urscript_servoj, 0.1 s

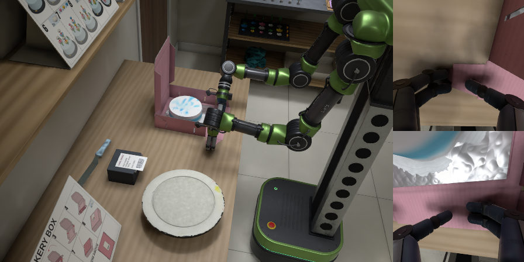R joints -8 12 83 51 -88 98, 532 -42 6, 0 19 -98, 2 -98 -19, 23, tips 0 -19 129, 12 21 131, -12 22 131. L joints 2 9 88 41 -96 95, 526 165 5, 1 -2 -100, 4 -100 2, 24, tips 0 19 129, 12 -26 135, -12 -18 130. Torso joints 638. Base. Camera 360 1401 1221, 14 -72 -68, -97 -24 5
servoj([-0.1425, 0.2103, 1.4401, 0.8829, -1.5289, 1.7070]) # right
rq_move(208) # right
set_thumb([0.000, -0.019, 0.129]) # right
set_index([0.012, 0.021, 0.131]) # right
set_middle([-0.012, 0.022, 0.131]) # right
servoj([0.0415, 0.1652, 1.5444, 0.7241, -1.6732, 1.6550]) # left
rq_move(206) # left
set_thumb([0.000, 0.019, 0.129]) # left
set_index([0.012, -0.026, 0.135]) # left
set_middle([-0.012, -0.018, 0.130]) # left
set_torso([0.638])
set_base([0.000, 0.000, 0.0000])

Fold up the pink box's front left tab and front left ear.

servoj([-0.1416, 0.2106, 1.4073, 0.9010, -1.5146, 1.6842]) # right
rq_move(209) # right
set_index([0.012, 0.020, 0.133]) # right
set_middle([-0.012, 0.022, 0.134]) # right
servoj([0.1100, 0.1722, 1.5220, 0.8820, -1.7114, 1.6124]) # left
rq_move(253) # left
set_thumb([0.000, 0.020, 0.130]) # left
set_index([0.012, 0.008, 0.115]) # left
set_torso([0.637])
set_base([0.000, 0.000, -0.0013])
